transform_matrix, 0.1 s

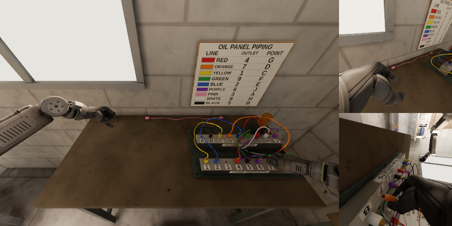R 395 -437 72, 78 -2 -63, 2 100 -1, 5, tips 14 27 105, 13 52 105, 6 37 56, -8 35 51, -18 34 46. L 508 245 177, -21 -62 -75, -97 20 11, 17, tips 13 -19 104, 13 -60 105, 5 -37 63, -9 -33 56, -18 -33 50. Base. Head 0 42. Camera 136 0 570, 74 0 -67, 0 -100 0
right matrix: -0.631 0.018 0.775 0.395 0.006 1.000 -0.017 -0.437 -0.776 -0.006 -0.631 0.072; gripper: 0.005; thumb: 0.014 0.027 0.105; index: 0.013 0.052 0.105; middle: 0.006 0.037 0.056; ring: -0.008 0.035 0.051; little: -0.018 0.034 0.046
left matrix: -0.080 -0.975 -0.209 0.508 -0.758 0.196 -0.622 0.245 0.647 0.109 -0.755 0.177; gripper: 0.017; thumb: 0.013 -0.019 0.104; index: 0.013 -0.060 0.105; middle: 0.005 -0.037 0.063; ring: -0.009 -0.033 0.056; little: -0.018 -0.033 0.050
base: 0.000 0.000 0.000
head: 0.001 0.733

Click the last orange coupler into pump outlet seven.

right matrix: -0.655 0.026 0.755 0.395 0.012 1.000 -0.024 -0.437 -0.755 -0.006 -0.655 0.068; gripper: 0.000; thumb: 0.014 0.033 0.103; index: 0.014 0.046 0.104; ring: -0.008 0.035 0.050; little: -0.018 0.034 0.045
left matrix: -0.080 -0.975 -0.209 0.507 -0.757 0.196 -0.623 0.245 0.648 0.109 -0.754 0.177; thumb: 0.013 -0.018 0.105; index: 0.013 -0.059 0.105
